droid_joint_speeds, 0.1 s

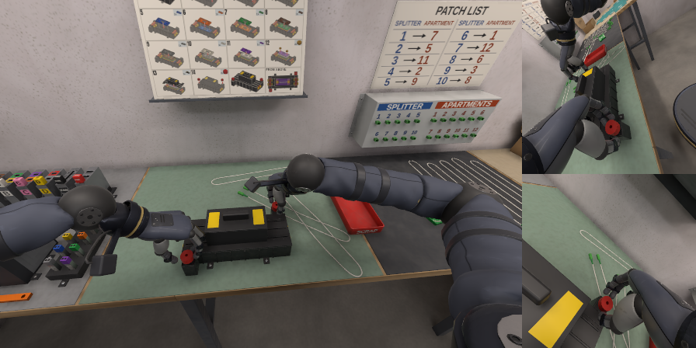R joints 65 57 -67 125 45 -86 70, 508 -218 72, 0 0 -100, 99 -12 0, 32, tips 14 23 124, 24 71 126, 7 70 126, -10 40 66, -21 39 59. L joints 93 42 -100 114 101 -46 -19, 439 44 71, 0 0 -100, -9 100 0, 30, tips 15 -24 124, 24 -70 126, 6 -67 125, -10 -40 66, -21 -39 60. Torso joints 647. Base. Head -20 39. Camera 131 -28 520, 73 -27 -62, -35 -94 0

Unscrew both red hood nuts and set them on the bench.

[0.07, -0.72, -0.04, -0.28, -0.24, -1.48, 1.58, 0.77, 0.000, 0.020, 0.000, 0.000, -0.020, 0.000, 0.000, -0.015, 0.000, 0.000, 0.000, 0.000, 0.000, 0.000, 0.000, -0.59, -0.40, 0.77, -0.80, 0.79, -1.33, -2.24, 0.76, 0.000, -0.020, 0.000, 0.000, 0.000, 0.000, 0.000, 0.000, 0.000, 0.000, 0.000, 0.000, 0.000, 0.000, 0.000, -0.005, 0.000, 0.000, 0.00, 0.00, 0.00]
